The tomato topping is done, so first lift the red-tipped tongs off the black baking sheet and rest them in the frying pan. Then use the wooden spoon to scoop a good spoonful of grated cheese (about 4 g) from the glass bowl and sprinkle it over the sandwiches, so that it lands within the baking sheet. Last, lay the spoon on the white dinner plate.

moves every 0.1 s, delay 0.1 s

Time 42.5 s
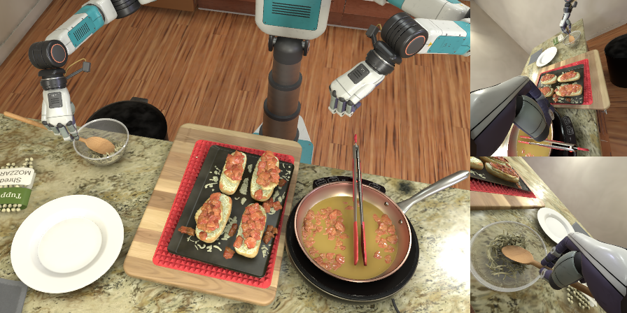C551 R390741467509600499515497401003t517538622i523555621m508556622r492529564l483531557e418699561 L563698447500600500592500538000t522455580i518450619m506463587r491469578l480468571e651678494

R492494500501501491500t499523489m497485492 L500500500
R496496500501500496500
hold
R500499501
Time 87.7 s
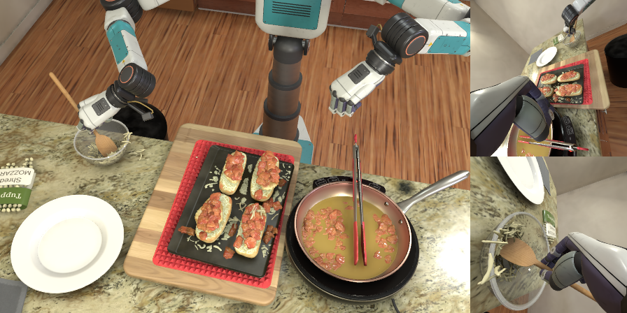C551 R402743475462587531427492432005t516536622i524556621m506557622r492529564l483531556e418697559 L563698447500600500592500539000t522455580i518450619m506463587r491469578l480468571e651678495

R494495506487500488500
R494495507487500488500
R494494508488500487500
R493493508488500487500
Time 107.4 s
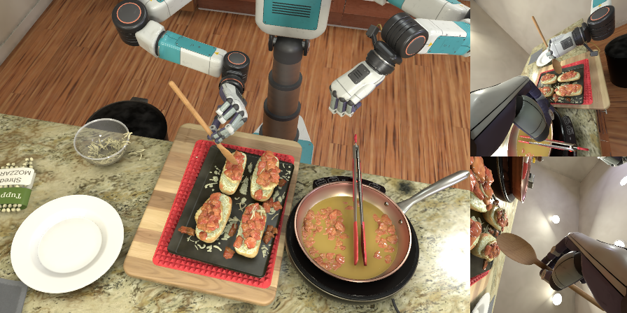C551 R489712440437529428561460431005t515537622i524556622m505557622r492529564l483531556e431695529 L563698447500600500592500539000t522455580i518450619m506463587r491469578l480468571e651678494

hold
hold
Rt502527486i497485494m501490495
hold
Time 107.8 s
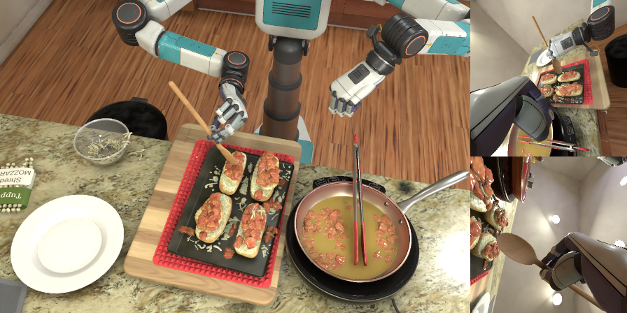C551 R489712440437529428561460431005t515537622i524556621m506557622r492529564l483531556e431695529 L563698447500600500592500539000t522455580i518450619m506463587r491469578l480468571e651678494

R499499502 L500499502
Rt503526487i497486495m499491496
R499500500
hold
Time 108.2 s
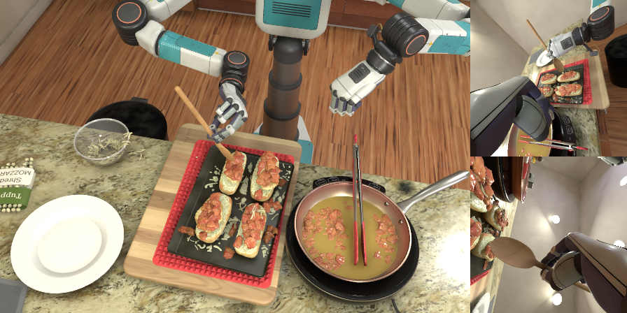C551 R489712440437529428560460431005t513537622i524555621m508559623r492529564l483531556e431695529 L563698447500600500592500539000t522455580i518450619m506463587r491469578l480468571e651678495

R500499501
hold
Rt506527487i497488496m498489495
hold
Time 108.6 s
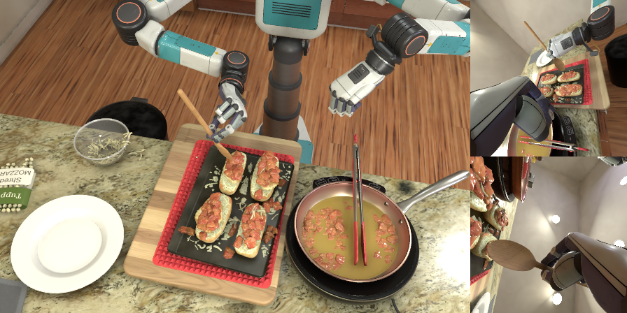C551 R489712440437529428560460431005t513537622i523554621m508559623r492529564l483531556e431695529 L563698447500600500592500538000t522455580i518450619m506463587r491469578l480468571e651678494

hold
hold
R491500497501504495500e500498500
R481502493501508490500t507527487i498489496m498488494e499498501
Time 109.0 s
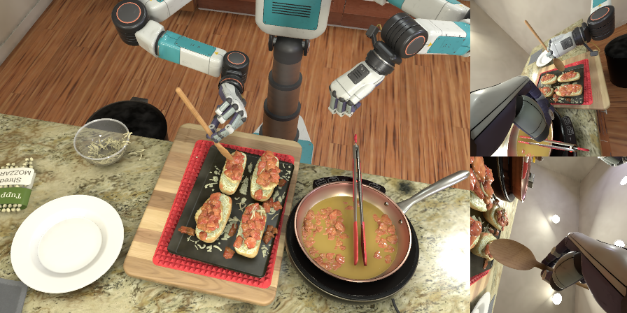C551 R487713439436532430557459429005t513537622i522555621m507559623r492529564l483531556e431694529 L563698447500600500592500538000t522455580i518450619m506463587r491469578l480468571e651678494

R476502491501511488500
R474503491502512486500
R474502491502512486500
R474503491501512486500
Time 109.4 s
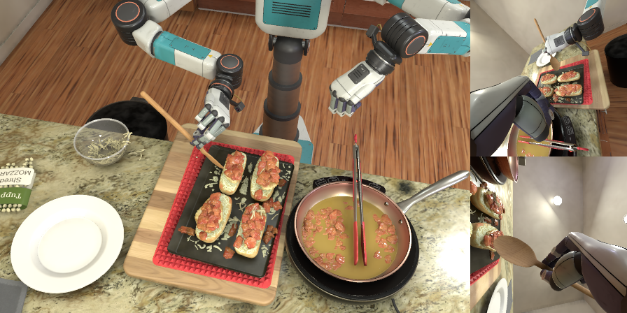C551 R476714436433547443535451420005t514537622i521556621m505558622r492529564l483531556e431695530 L563698447500600500592500539000t522455580i518450619m506463587r491469578l480468571e651678494

R474503491501512486500
R473502490502512486500e499498500
R473502491502511487500e500497499
R473501492501511487500e500498499
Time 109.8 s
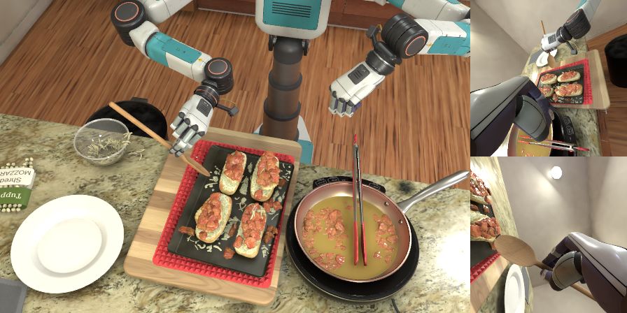C551 R463717432435562456508449415005t514537622i521556621m505558622r492529564l483531556e431695530 L563698447500600500592500538000t522455580i518450619m506463587r491469578l480468571e651678494

R472502491501512486500e501498498
R472504488501512486500
R469506488501512487500
R464508488501512487500
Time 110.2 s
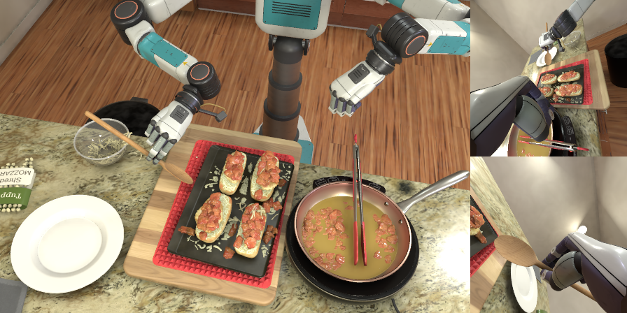C551 R450719427443576469481451415005t514537622i521556621m505558622r492529564l483531556e431695529 L563698447500600500592500539000t522455580i518450619m506463587r491469578l480468571e651678495

R457512487500512488500
R453516486499511489500
R451518485498510490500e501501499
R450518486498510492500e503500496
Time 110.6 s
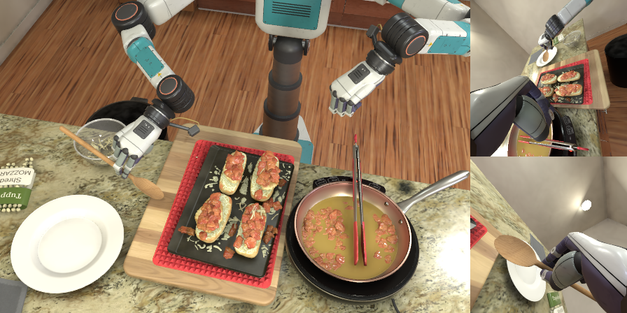C551 R430727421454586478458456420005t514537622i521556621m505558622r492529564l483531556e432696529 L563698447500600500592500539000t522455580i518450619m506463587r491469578l480468571e651678494

R450519486498510493500e507503493
R451519485498509492500e510502488
R450519485499509492500
R452519485498509493500
